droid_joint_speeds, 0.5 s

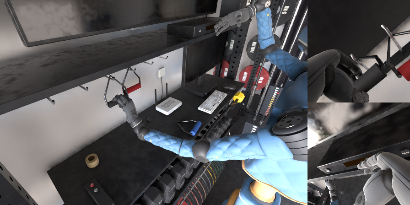R joints 95 45 -32 98 -83 89 -88, 438 -167 594, -5 89 -44, 98 -5 -22, 96, tips 17 -13 122, 29 106 124, 6 107 125, -18 107 121. L joints 45 6 15 47 -15 45 13, 736 368 283, 98 10 14, 14 1 -99, 25, tips 17 -24 123, 25 -65 125, 6 -66 125, -14 -66 121. Torso joints 718. Camera 98 757 722, 59 -60 -54, -73 -68 -4

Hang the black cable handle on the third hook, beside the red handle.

[0.00, 0.00, 0.00, 0.00, 0.00, 0.00, 0.00, 0.00, 0.000, 0.000, 0.000, 0.000, 0.000, 0.000, 0.000, 0.000, 0.000, 0.000, 0.000, 0.000, 0.00, 0.01, 0.00, -0.02, 0.00, 0.03, 0.00, 0.89, 0.000, 0.000, 0.000, 0.000, 0.000, 0.000, 0.000, 0.000, 0.000, 0.000, 0.000, 0.000, 0.000]
